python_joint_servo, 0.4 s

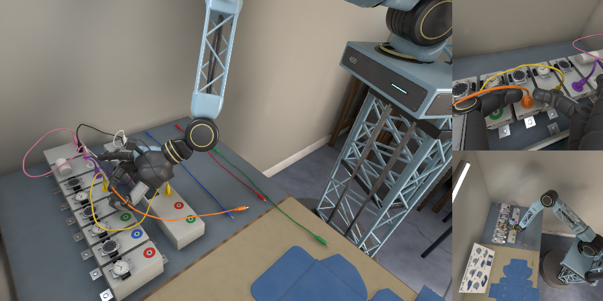R joints 9 70 26 101 9 -46 58, 899 166 94, 83 13 -54, 16 -99 0, 15, tips 0 -20 157, 30 118 162, 0 18 159, -30 117 163. Torso joints 694. Base. Camera 756 662 612, -22 -76 -61, -97 21 9
arm.servo_j([0.160, 1.223, 0.462, 1.764, 0.154, -0.809, 1.019])
arm.gripper.move(0.015)
arm.move_thumb(0.000, -0.020, 0.157)
arm.move_index(0.030, 0.118, 0.162)
arm.move_middle(0.000, 0.018, 0.159)
arm.move_ring(-0.030, 0.117, 0.163)
torso.move(0.694)
base.move(0.000, 0.000, 0.000)

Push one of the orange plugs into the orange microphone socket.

arm.servo_j([0.204, 1.046, 0.501, 1.936, 0.197, -0.800, 1.024])
arm.gripper.move(0.022)
arm.move_thumb(0.000, -0.025, 0.158)
arm.move_index(0.030, 0.125, 0.157)
arm.move_middle(0.000, 0.021, 0.160)
arm.move_ring(-0.030, 0.124, 0.157)
torso.move(0.695)
